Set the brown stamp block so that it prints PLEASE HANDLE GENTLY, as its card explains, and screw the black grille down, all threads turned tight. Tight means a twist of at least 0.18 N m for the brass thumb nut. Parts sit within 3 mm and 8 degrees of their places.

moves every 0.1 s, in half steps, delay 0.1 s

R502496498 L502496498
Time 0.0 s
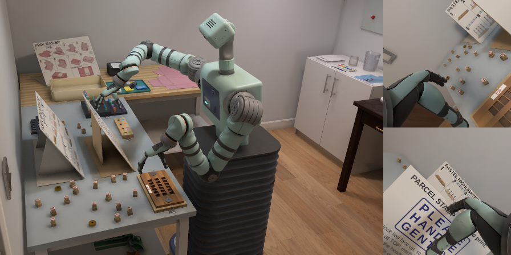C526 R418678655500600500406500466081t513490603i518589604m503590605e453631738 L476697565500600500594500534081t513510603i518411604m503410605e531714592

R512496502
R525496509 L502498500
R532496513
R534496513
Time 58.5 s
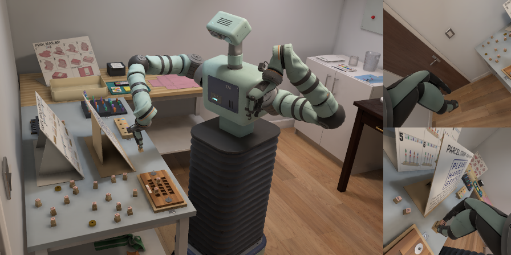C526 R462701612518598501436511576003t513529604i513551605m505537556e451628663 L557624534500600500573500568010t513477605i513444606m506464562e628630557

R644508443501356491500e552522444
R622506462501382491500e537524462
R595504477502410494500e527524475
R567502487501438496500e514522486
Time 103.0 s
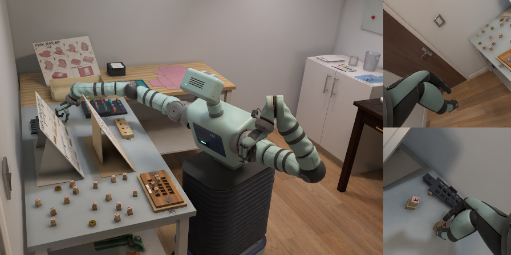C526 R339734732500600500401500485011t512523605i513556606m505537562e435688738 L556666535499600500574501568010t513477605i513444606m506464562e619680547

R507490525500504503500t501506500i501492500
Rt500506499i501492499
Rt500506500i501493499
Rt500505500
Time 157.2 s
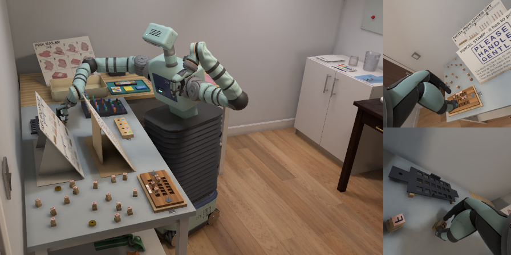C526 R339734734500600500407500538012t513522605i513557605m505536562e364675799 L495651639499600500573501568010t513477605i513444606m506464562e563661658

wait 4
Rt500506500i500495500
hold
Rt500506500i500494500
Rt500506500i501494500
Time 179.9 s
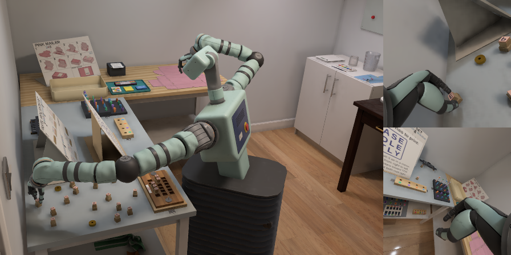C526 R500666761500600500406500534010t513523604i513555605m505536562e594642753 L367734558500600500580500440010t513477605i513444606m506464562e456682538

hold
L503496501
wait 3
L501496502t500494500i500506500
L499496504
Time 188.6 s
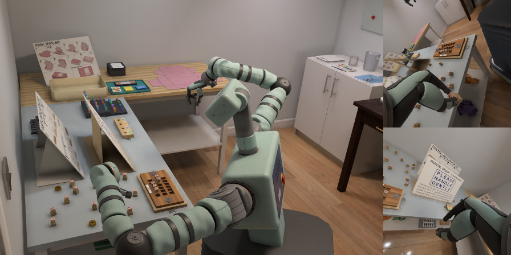C526 R513666654500600501404500529010t513523604i513555605m505536562e607642652 L451712521496599486482486403003t514472605i513450606m506463556e474675438

L565512612493558492500
L562512611491556492500
L559510608491554492500
L558510604491552492500
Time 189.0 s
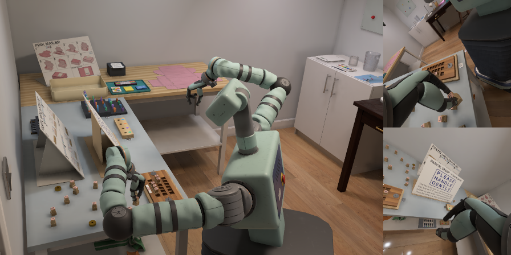C526 R513666654500600501404500529010t513523604i513555605m505536562e607642652 L464715546494598482441482421003t514472605i513450606m506463556e462677466

L555510592493548492500
L547508580494542493500
L538506564496534495500
L532504551497526497500
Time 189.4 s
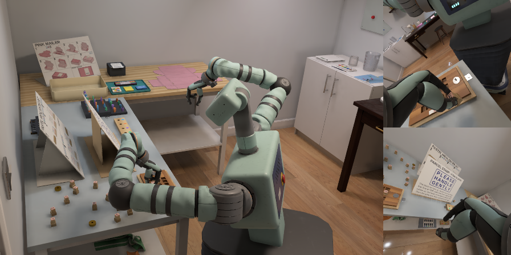C526 R513666654500600500404500529010t513523604i513555605m505536562e607642652 L476718567493597477416482449003t514472605i513450606m506463556e461675495

L521508535499518496500
L515510523499512498500t499493498
L507504510500506500500
hold
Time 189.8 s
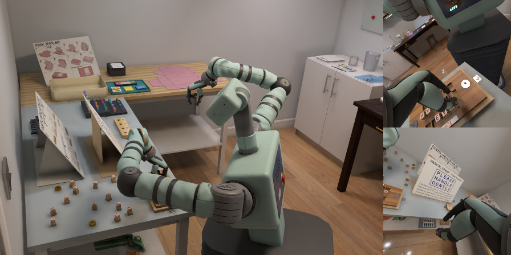C526 R513666654500600500404500529010t513523604i513555605m505536562e607642652 L481720576492597476408483464003t514472605i513450606m506463556e465675508

hold
hold
hold
hold
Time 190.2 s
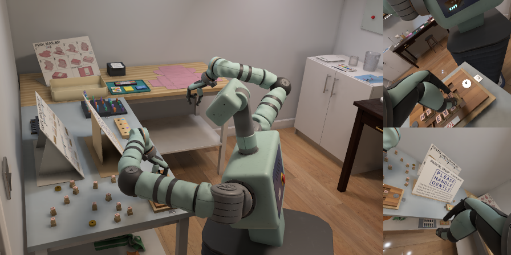C526 R513666654500600500404500529010t513523604i513555605m505536562e607642652 L481720577492597476408483464003t513472605i513450606m506463556e465675509

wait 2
L503498495
L502498493
hold
L501496496
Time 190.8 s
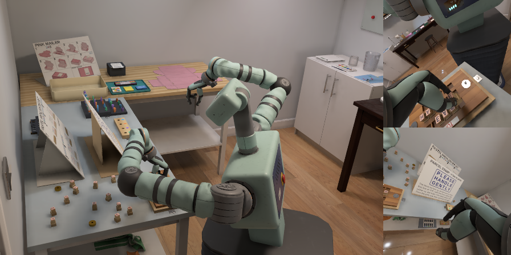C526 R513666654500600500404500529010t513523604i513555605m505536562e607642652 L481721576492597476408483464003t513472605i513450606m506463556e465675508

hold
hold
L502516499502500499500
L500532500501500498500t501493498i501509497
L499530498501500498500
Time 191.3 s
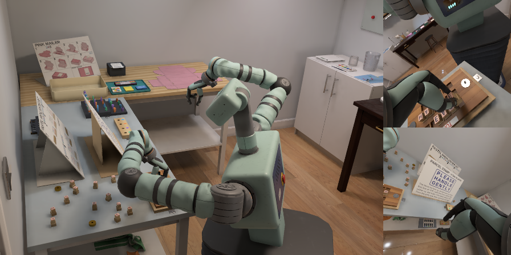C526 R513666654500600500404500529010t513523604i513555605m505536562e607642652 L481723576492597476408484464003t513472605i513450606m506463556e465676508

L501522498
L501512498
L502506499
L503502503
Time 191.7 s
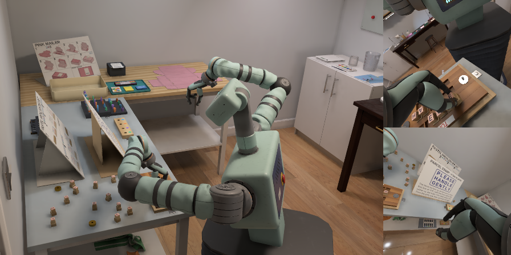C526 R513666654500600500404500529010t513523604i513555605m505536562e607642652 L481728576493597477408485464003t513473605i513451606m506463556e465679508

L504498507502500499500
L502498501512500497500
L500498492521500494500
L498500486524500491500
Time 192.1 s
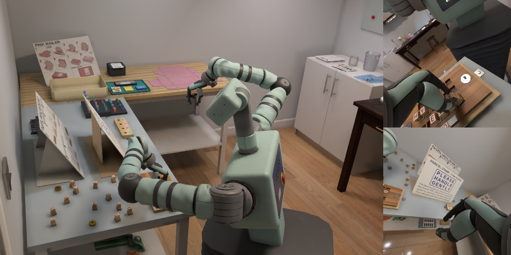C526 R513666654500600500404500529010t513523604i513555605m505536562e607642652 L481729577495598482408488463003t513473605i513451606m506463556e465681508

L498502486524500489500
L497504488520500490500
L497506488517500493500
L500506492511500495500
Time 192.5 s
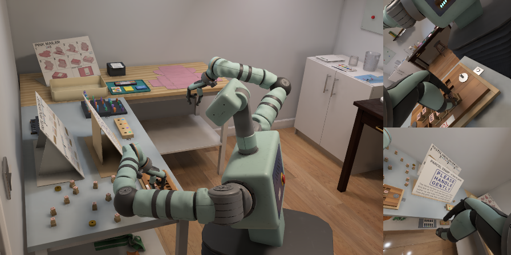C526 R513666654500600500404500529010t513523604i513555605m505536562e607642652 L480730576502600499407501462003t513473605i513451606m506463556e463687499

L500504494
L501500496500500500500
hold
hold
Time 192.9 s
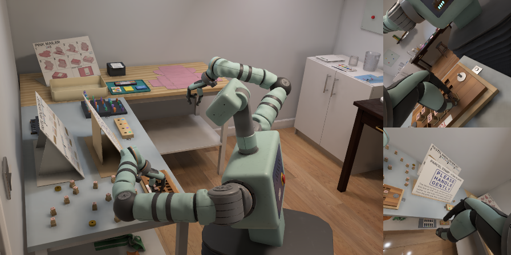C526 R513666654500600500404500529010t513523604i513555605m505536562e607642652 L480731575503600502407504463003t513473605i513451606m506463556e463689496

Lt501496499i501504499
Lt501500500i500501500
Lt500501500i500499500
Lt500502500i500499500
Lt500502500i500498500
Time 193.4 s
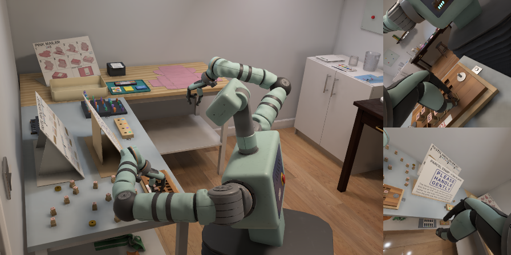C526 R513666654500600500404500529010t513523604i513555605m505536562e607642652 L480731575503600502407504463005t513474605i513450606m506463556e463689496

Lt500503500i500497500
Lt500503500i499495499m500500502
Lt500501500m500501503
Li500498500m500501503
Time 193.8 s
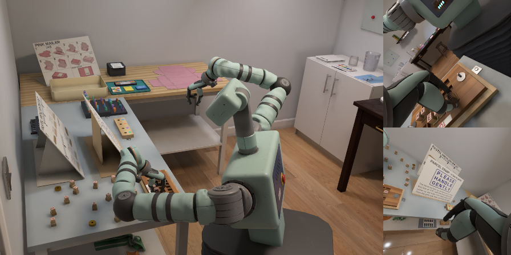C526 R513666654500600500404500529010t513523604i513555605m505536562e607642652 L480731575503600502407504463009t513477605i513447606m506463556e463689496

Lm500501503
L499482498
L497454497500496500500
L469446488500482500500m499499501
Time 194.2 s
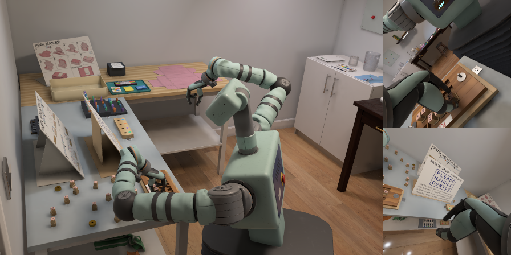C526 R513666654500600500404500529010t513523604i513555605m505536562e607642652 L480730575503600502407504463010t513477605i513444606m506465560e463688496

L426464474498458501500
L391480464498440501500m500499501
L377492459498434501500m500499501
L373496459498430501500
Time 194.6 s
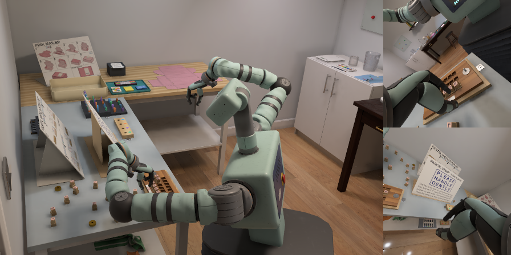C526 R513666654500600500404500529010t513523604i513555605m505536562e607642652 L465722570503600501422503438010t513477605i513444606m505464561e461685487

L373496460498430501500
L373498460499430502500
L373498459499428502500e501504481
L373498459499428502500e500502494
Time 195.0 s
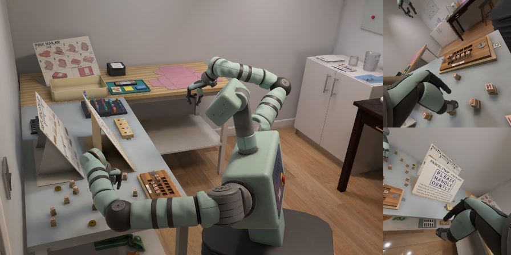C526 R513666654500600500404500529010t513523604i513555605m505536562e607642652 L437721562503600501464502407011t513477605i513444606m505463562e461684478

L371498459497430503500e498496509
L373498460497430503500e497490520
L376498462499430504500
L385500465499436504500
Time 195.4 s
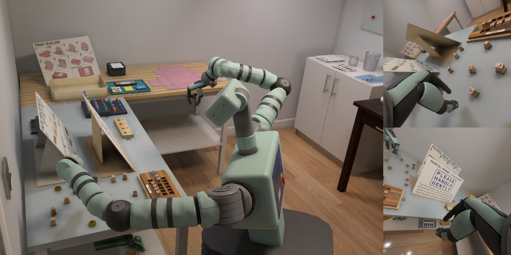C526 R513666654500600500404500529010t513523604i513555605m505536562e607642652 L408722553503600500517500401011t513477605i513444606m505463562e461683479

L399508470499442504500
L427524478497458505500
L465544487497478505500
L490550495
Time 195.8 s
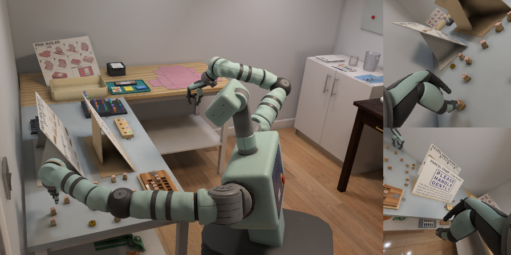C526 R513666654500600500404500529010t513523604i513555605m505536562e607642652 L386725547502600501555500417011t513477605i513444606m505463562e461681491

L499542498499498502500
L503526497
hold
L506498498
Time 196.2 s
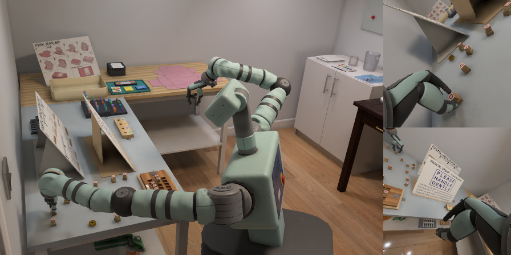C526 R513666654500600500404500529010t513523604i513555605m505536562e607642652 L384734546501600500559500419011t513477605i513444606m505463562e462684496

hold
hold
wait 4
Lt500496500i500505500
Lt500494500i500507500
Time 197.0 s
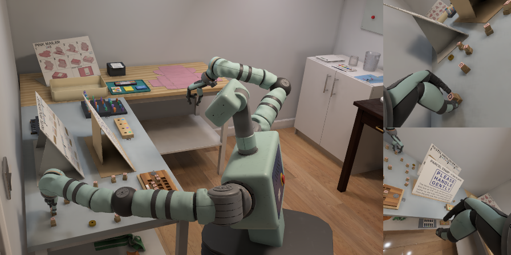C526 R513666654500600500404500529010t513523604i513555605m505536562e607642652 L384734546500600500558500419011t513477605i513444606m505463562e462684496

Lt500494500i501508500
Lt500494499i501508499
Lt500496499i501506498
L505498496t501493498i501507497m500500498
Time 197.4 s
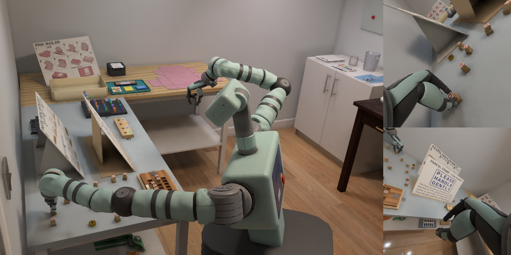C526 R513666654500600500404500529010t513523604i513555605m505536562e607642652 L384734546500600500558500419004t513473605i513450607m505463562e462684496

L505492496m500500497
L505466496
L510438499m500500497
L536428510501502498500
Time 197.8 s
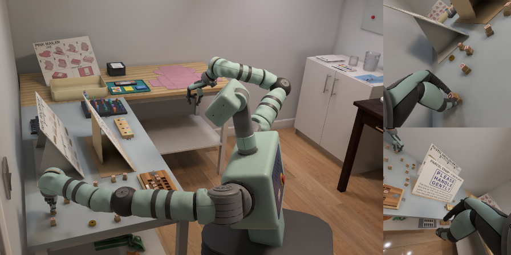C526 R513666654500600500404500529010t513523604i513555605m505536562e607642652 L384732546500600499559499419003t513473605i513451606m505463560e462683495

L568432524501504496500
L599458537498508492500m500500498
L619486548497510490500
L626498552499510490500
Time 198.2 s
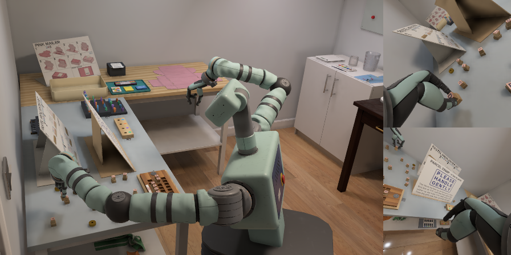C526 R513666654500600500404500529010t513523604i513555605m505536562e607642652 L397719552502600499556497417003t513473605i513451606m505463557e460679481

L629498554498510488500
L629498554498510488500e502516508
L629498555498510488500e506554527
L627498554498510488500e514584546
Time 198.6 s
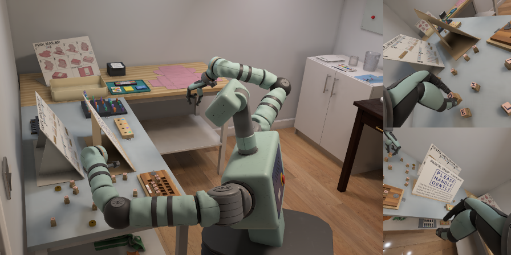C526 R513666654500600500404500529010t513523604i513555605m505536562e607642652 L425719564509600496550492414003t513473605i513451606m505463556e461681477

L624498553498510488500e520588559
L624498553498510488500e526578567
L622498551499510490500e529566571
L612496546500508492500e531552568
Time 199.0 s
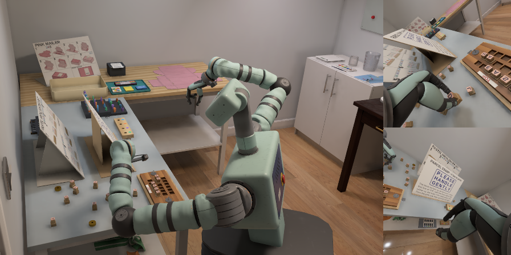C526 R513666654500600500404500529010t513523604i513555605m505536562e607642652 L452719576516598494543488410004t513473605i513451606m505463556e464698488

L599496539500506492500e531540564
L583498534498506492500e529530554
L566500526498506494500e526522545
L547504517500506494500e521518529
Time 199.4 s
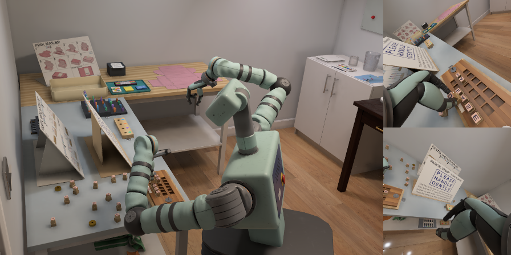C526 R513666654500600500404500529010t513523604i513555605m505536562e607642652 L474719585522597492537485408004t513473605i513451606m505463556e471708502

L528506510e513512517
L514504504499502498500e507506508
hold
L502496499
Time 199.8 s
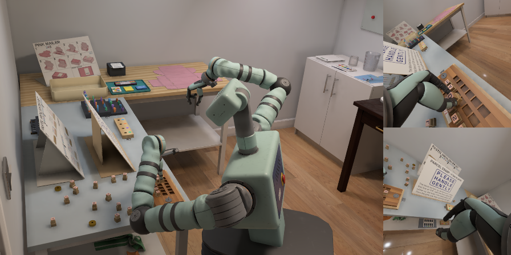C526 R513666654500600500404500529010t513523604i513555605m505536562e607642652 L481721588524597491534483408004t513473605i513451606m505463556e474710506

hold
hold
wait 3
L499512498498500501500
L499514498
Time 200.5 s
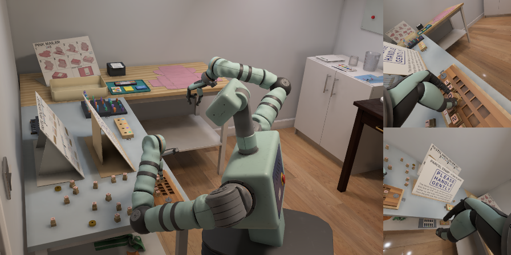C526 R513666654500600500404500529010t513523604i513555605m505536562e607642652 L481721588524597491534483407004t513473605i513451606m505463556e474710506

L501504498
hold
hold
L492472494
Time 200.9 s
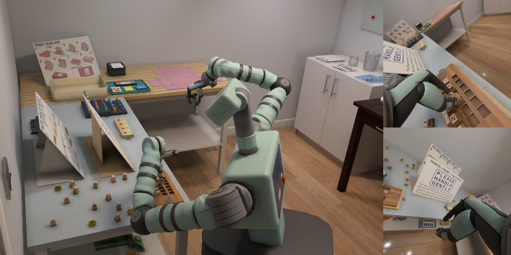C526 R513666654500600500404500529010t513523604i513555605m505536562e607642652 L481723588524597490534482408004t513473605i513451606m505463556e475711506

L482448489
L473434485
L463430482
L463436482
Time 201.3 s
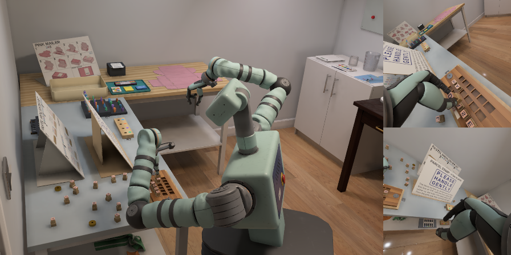C526 R513666654500600500404500529010t513523604i513555605m505536562e607642652 L476712586524597490534482408004t513473605i513451606m505463556e471705506

L471450486
L485472492
L496488495
hold
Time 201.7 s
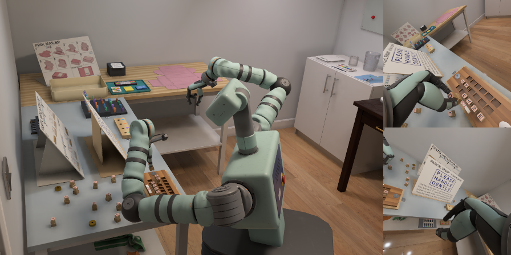C526 R513666654500600500404500529010t513523604i513555605m505536562e607642652 L471704584524596490534482408004t513473605i513451606m505463556e468697505

hold
hold
L504496499500502500500
L514494504500508500500
L526490511502518501500e497484509
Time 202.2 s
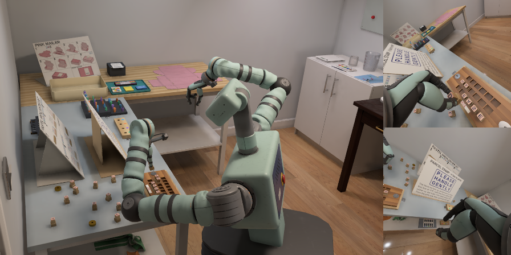C526 R513666654500600500404500529010t513523604i513555605m505536562e607642652 L471703584524596490532482407004t513473605i513451606m505463556e468697505

L538486516502526501500e495474510
L551484518504534501500e496468514
L567482522506542500500e496460516
L583484521506550500500e497454520
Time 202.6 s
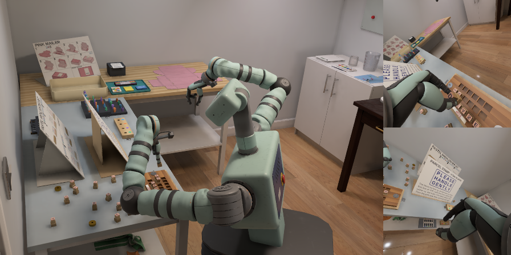C526 R513666654500600500404500529010t513523604i513555605m505536562e607642652 L481701589520597487511484402004t513473605i513451606m505463556e467692507

L599488518506556498500e497446520
L614492510508560498500e499438519
L627498500510560497500e501426516
L636504487511558495500e504412513
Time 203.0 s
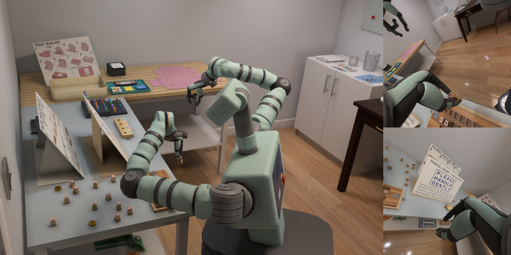C526 R513666654500600500404500529010t513523604i513555605m505536562e607642652 L503699592513598484469489406004t513473605i513451606m505463556e466679512

L630510474510550491500e509398508
L612512469510534491500e518384503
L587512470510516491500e530380502
Re497500503 L562510477510500491500e546374501
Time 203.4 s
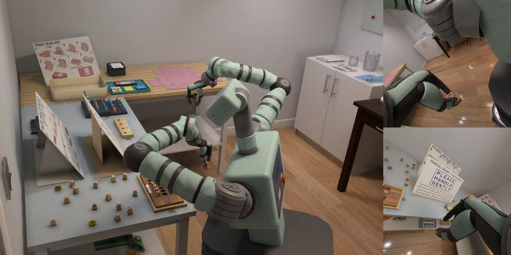C526 R513666654500600500404500529010t513523604i513555605m505536562e607642652 L529702588512598487441497420004t513473605i513451606m505463556e469656514

L538510489508486491500e564372504
L516508499508476493500e575384505
L494508508508466493500e571410506
L473506514509460495500e560438505
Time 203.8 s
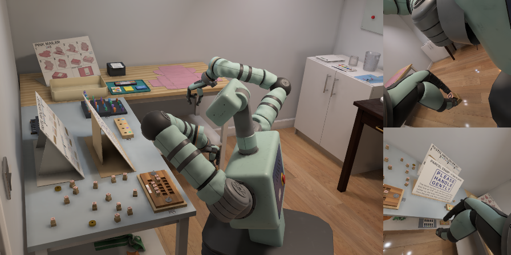C526 R513666654500600500404500529010t513523604i513555605m505536562e607642652 L536705587519598495451505413004t513473605i513451606m505463556e482628515

L453506518508454498500
L437506519508450500500
L422500517508446500500e522478496
L409496510506446500500e508486491
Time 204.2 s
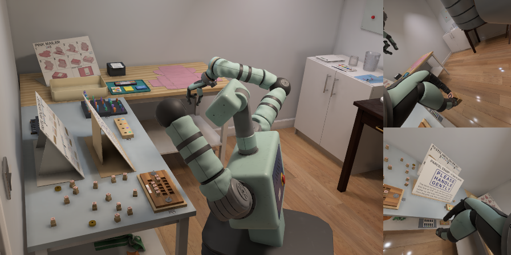C526 R513666654500600500404500529010t513523604i513555605m505536562e606642652 L524707592520598508484511402004t513473605i513451606m505463556e493617515

L402492502507446502500e504488486
L405488495507450502500e501490483
L411488489504456501500e499492482
L427486486504464501500e502492485
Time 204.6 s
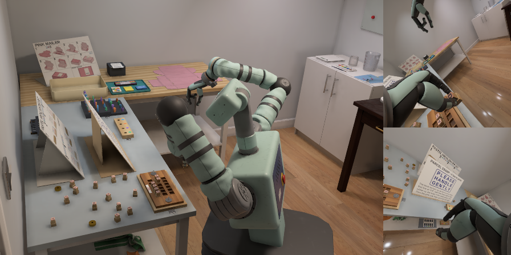C526 R513666654500600500404500529010t513523604i513555605m505536562e606642652 L503705593515597519523516404004t513473605i513451606m505463556e494614512

L448486488502474501500e501494489
L474490491501486502500e501496496
L493494496
hold
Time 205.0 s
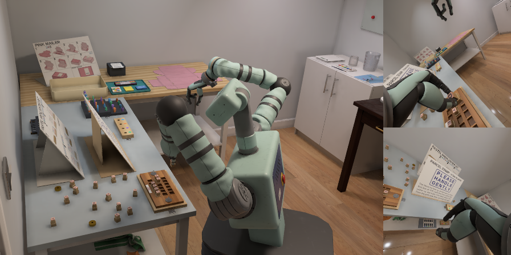C526 R513666654500600500404500529010t513523604i513555605m505536562e607642652 L492703591510597523538517409004t513473605i513451606m505463556e494612508

hold
hold
L491514492
L480534487502500501500e452538491
